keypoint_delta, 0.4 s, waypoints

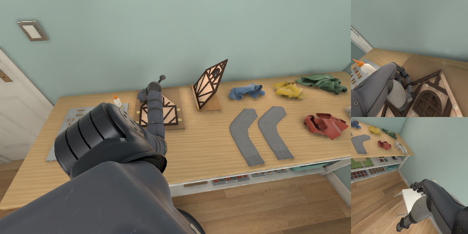R 505 245 -317, 0 100 0, 82 0 58, 96, tips 15 -12 123, 21 106 124, 4 106 125, -13 107 122, -28 104 102. L -175 640 677, 7 97 22, 87 5 -49, 0, tips 18 -34 106, 19 -55 108, 7 -43 68, -10 -41 61, -22 -40 55. Base. Head 55 50. Camera 653, 0 77 64, 100 0 0

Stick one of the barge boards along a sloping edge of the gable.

R500500500 L502501497t501497499i500503499m500500501r500501500l500500500 B500500500 E499500
